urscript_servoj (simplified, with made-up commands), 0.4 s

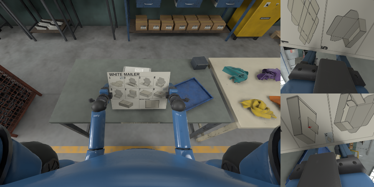R joints 0 -9 112 -1 -43 -90, 569 -215 151, 87 0 -50, 50 1 87, 66. L joints 3 -10 113 3 -43 -94, 565 234 151, 87 1 -50, -50 0 -87, 66. Torso joints 729. Base. Head 0 58. Camera 100 0 841, 53 0 -85, 0 -100 0
right: servoj([-0.0046, -0.1634, 1.9555, -0.0089, -0.7446, -1.5672])
right: rq_move(75)
left: servoj([0.0545, -0.1726, 1.9644, 0.0542, -0.7463, -1.6355])
left: rq_move(76)
set_torso([0.729])
set_base([0.000, 0.000, 0.0000])
set_head([0.0007, 1.0134])

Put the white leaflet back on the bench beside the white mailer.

right: servoj([-0.0266, -0.1623, 1.9029, -0.0293, -0.6953, -1.5400])
left: servoj([0.0345, -0.1727, 1.9138, 0.0385, -0.6968, -1.6161])
set_base([0.000, 0.000, -0.0001])
